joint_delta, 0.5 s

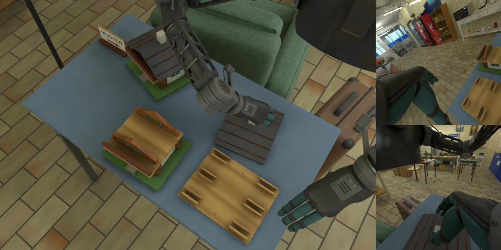R joints 75 55 -88 115 125 -75 -37, 311 -122 123, -54 -8 -84, -16 99 0, 52, tips 15 13 125, 21 81 126, 3 80 125, -13 81 122. L joints 68 33 -43 104 59 -90 28, 577 103 307, 3 -8 -100, -90 44 -6, 96, tips 15 12 123, 21 -106 124, 4 -106 125, -13 -107 122. Torso joints 328. Base. Camera 878 11 960, -41 -28 -87, -58 82 1

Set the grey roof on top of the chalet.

R463490486477470519471481t500509500i500490500m501489501r500490500 B500500500
